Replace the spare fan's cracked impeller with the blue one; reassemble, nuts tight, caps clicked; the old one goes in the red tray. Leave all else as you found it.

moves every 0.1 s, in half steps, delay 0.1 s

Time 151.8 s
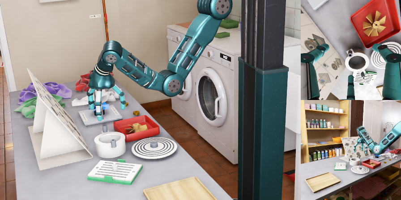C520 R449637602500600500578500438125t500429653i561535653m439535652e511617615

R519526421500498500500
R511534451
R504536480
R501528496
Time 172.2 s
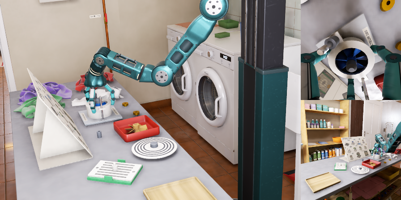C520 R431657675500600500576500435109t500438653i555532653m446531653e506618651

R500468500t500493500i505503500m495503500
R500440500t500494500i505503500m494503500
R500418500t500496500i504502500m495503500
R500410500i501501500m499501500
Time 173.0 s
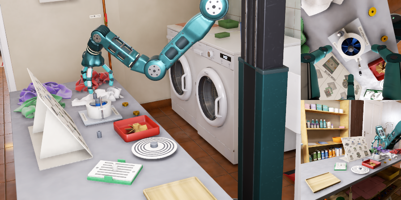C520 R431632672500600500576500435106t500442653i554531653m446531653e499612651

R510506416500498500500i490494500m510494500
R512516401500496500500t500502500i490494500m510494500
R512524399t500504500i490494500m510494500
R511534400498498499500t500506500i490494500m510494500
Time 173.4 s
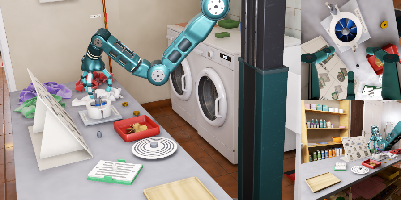C520 R434635652500600500577501436085t500446653i543525653m457525653e502615641

R511540403498498499500t500508500i490494500m510494500
R511544406500496500500t500511500i489494500m511494500
R511548406t500512500i489494500m511494500
R511554414500498500500t500512500i489494500m511494500
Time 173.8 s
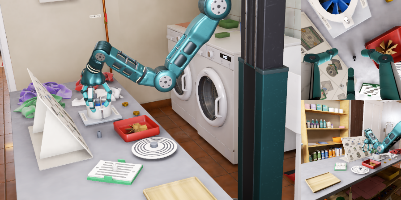C520 R436645631500600500578500438059t500458653i531518653m469518653e507619631

R510556429t500513500i490494500m511494500
R504550456t500513500i495497500m505497500
R502540480
R501526496t500504498i493496497m507496497
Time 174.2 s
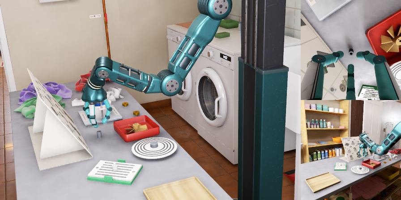C520 R437656620500600501578500438036t500473653i522513653m478513653e510621627

R500514500t500502500i498499500m502499500
R500508500t500504499i496498499m504498499
R500506500t500509498i492496497m508495497
Rt500501500i501501500m499501500
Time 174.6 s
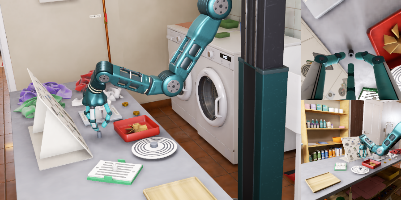C520 R437658620500600500578500438025t500478652i518510651m483510651e511621627

Rt500499501
R500500500i505503502
hold
hold
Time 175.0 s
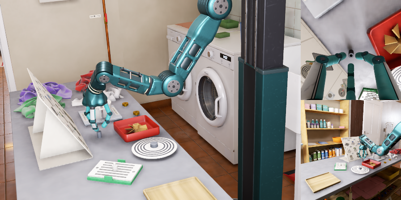C520 R437658620500600500578500438030t500477653i520511652m480511652e511621627

R500508500
R502518501
R502528501
R499534502t500503500i498499501m501499501
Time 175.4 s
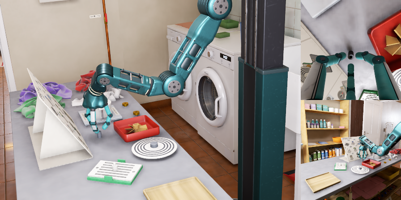C520 R437662620500600500578500438030t500477653i520511652m480512652e512622627

R500528500t500509500i494496501m506496501
R500518500t500506500i495497500m505497500
Rt500505498i494497497m506497497
Rt500502500i497498500m502499500
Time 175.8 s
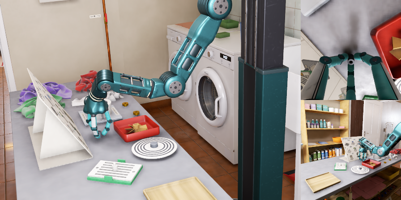C520 R437666620500600500578500438018t500484652i515509652m485509652e513622627

Rt500504500i496498500m504498500
Rt500499500i501500500m499500500
Rt500502498i496497497m504498497
Rt500504497i493496495m506496496
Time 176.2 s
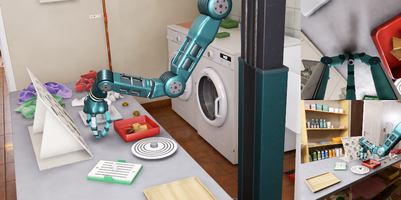C520 R437666620500600500578500438016t500484652i514508652m486508652e513623627

hold
Rt500505498
R500498500
R502486501
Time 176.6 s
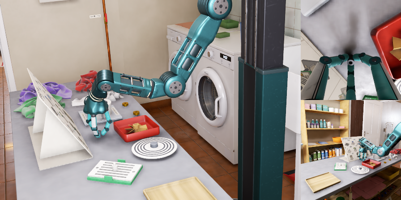C520 R437666620500600500578500438014t500485651i513507651m487508651e513623627

R500468506
R498444520500506500500
R498426541500514500500
R498422562498522499500
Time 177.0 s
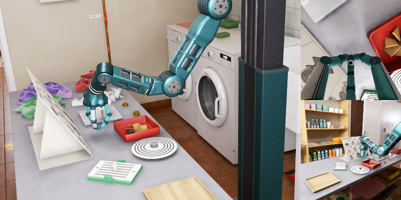C520 R437655625499600500575501434014t500485651i513507651m487508651e510621628

R498428578500526497500
R498432584501528498500
R499432587500530500500
R498432584500530500500
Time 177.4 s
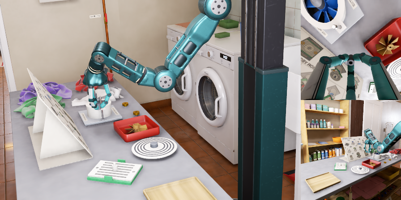C520 R437640643500600500560500420014t500485651i513507651m487508651e503617635

R498434581501528498500
R499450568501524498500
R498470551501518498500
R499490531501510498500
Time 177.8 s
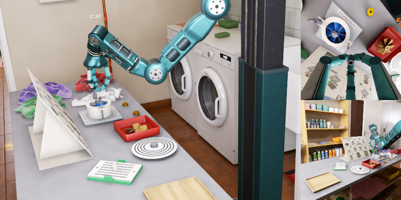C520 R437629658500600500544500410014t500485651i513507651m487508651e497611641

R501502514500506500500
R500508503
R500506500
R500504500
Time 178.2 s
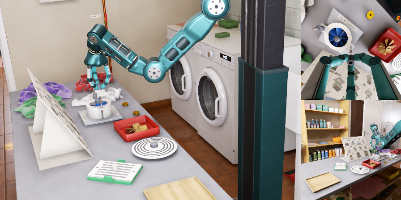C520 R437629660500600500542500409014t500485651i513507651m487508651e497611642

hold
Rt500505498i494496497m504497498
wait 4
R500502500
R500504500
